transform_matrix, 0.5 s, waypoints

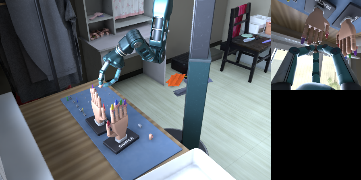R 311 387 240, 36 61 -71, -73 66 19, 10, tips 0 -13 151, 10 6 151, -12 7 152. Base. Camera -41 1267 783, 19 -82 -53, -98 -20 -4
matrix: -0.584 -0.727 0.360 0.311 -0.446 0.658 0.607 0.387 -0.678 0.194 -0.709 0.240; gripper: 0.010; thumb: 0.000 -0.013 0.151; index: 0.010 0.006 0.151; middle: -0.012 0.007 0.152
base: 0.000 0.000 0.000

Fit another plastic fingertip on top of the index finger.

matrix: -0.273 -0.953 0.131 0.314 -0.925 0.298 0.238 0.419 -0.266 -0.056 -0.962 0.243; thumb: 0.000 0.007 0.140; index: -0.014 -0.008 0.134; middle: 0.014 -0.010 0.133
